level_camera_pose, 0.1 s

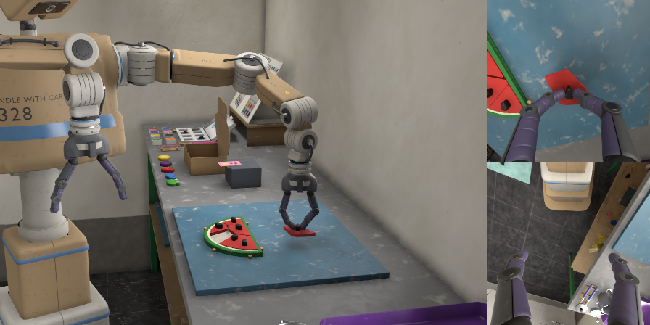R -319 444 1196, 0 100 0, 84 0 54, 126, tips 0 -74 146, 0 74 147. L 154 617 1494, 1 100 0, 100 -1 -5, 10, tips 0 14 145, 0 -12 146. Base. Camera 693, 0 29 96, 100 -1 0
R420611549500600500584500554126t500500500i500500500 L538654624501600500600499495010t500500500i500500500 B500500500

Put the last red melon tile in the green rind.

L525652625500600500593500462000t500489495i500516493
